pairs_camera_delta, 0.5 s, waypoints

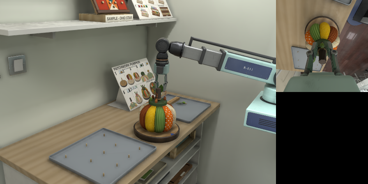R 120 -20 1422, -2 95 32, 95 11 -29, 29. Base. Camera 661, 2 -95 -32

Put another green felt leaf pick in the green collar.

position x=-1 y=+13 z=+3 rotation rx=+0.0 ry=+0.3 rz=+0.2 grip=-28 | base forward=+0 left=+0 turn_left=+0.0
